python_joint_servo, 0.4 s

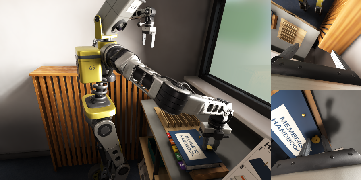R joints 35 80 -55 88 82 -71 124, 371 -497 89, 0 0 -100, 89 -45 0, 36. L joints 140 37 -108 101 -50 97 -121, 374 150 468, 0 0 -100, 0 100 0, 110. Torso joints 470. Base. Camera -180 -840 590, 39 83 -39, 91 -41 4
right.servo_j([0.616, 1.389, -0.952, 1.543, 1.426, -1.245, 2.162])
right.gripper.move(0.036)
left.servo_j([2.438, 0.649, -1.892, 1.755, -0.872, 1.688, -2.106])
left.gripper.move(0.110)
torso.move(0.470)
base.move(0.000, 0.000, 0.000)

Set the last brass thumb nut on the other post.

right.servo_j([0.619, 1.391, -0.950, 1.547, 1.428, -1.251, 2.168])
right.gripper.move(0.045)
